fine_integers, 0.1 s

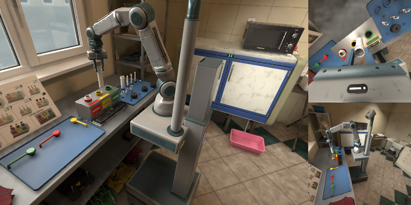R 523 75 1094, 0 0 -100, -45 -89 0, 31. Base. Camera -289 776 1483, 41 -74 -52, -86 -51 5
52267,7534,109391,30549,-7282,37,3063,0,0,0

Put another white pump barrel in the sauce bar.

51347,10885,108832,30581,-7278,16,2064,11,3,-1
